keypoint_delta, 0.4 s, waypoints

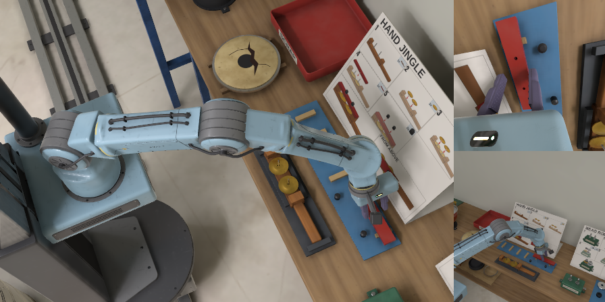R 195 1406 530, 14 93 -33, -92 1 -39, 40. Camera 1454, -9 89 45, 99 10 0

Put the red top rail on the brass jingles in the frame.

R500522503505499501496499498
